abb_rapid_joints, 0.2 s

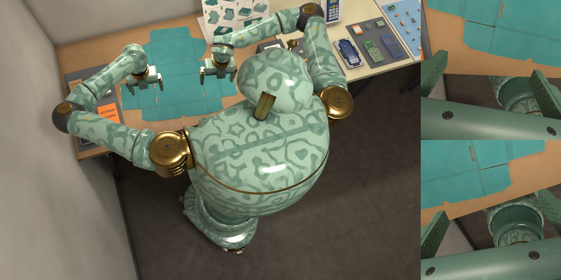R joints 100 18 -108 107 -115 83 -107, 394 -30 983, 0 5 -100, -15 -99 -5, 110. L joints 88 55 -95 111 114 -95 77, 432 246 984, -1 -5 -100, -15 -99 5, 101. Torso joints 383. Base. Camera -213 252 2046, 32 -15 -93, -32 -95 4
T_ROB_R: MoveAbsJ [99.5,18.2,-108.4,107.1,-114.6,82.7,-106.5], vmax, fine, tool0;
T_ROB_R: g_MoveTo 110.0;
T_ROB_L: MoveAbsJ [88.3,54.6,-95.0,110.7,113.7,-95.4,76.9], vmax, fine, tool0;
T_ROB_L: g_MoveTo 101.0;
Set_torso [383.4];
Set_base [0.0,0.0,0.0];

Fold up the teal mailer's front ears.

T_ROB_R: MoveAbsJ [100.8,18.3,-108.4,108.5,-114.7,82.9,-105.3], vmax, fine, tool0;
T_ROB_L: MoveAbsJ [89.0,55.2,-94.5,112.1,113.8,-96.0,77.9], vmax, fine, tool0;
Set_torso [361.5];
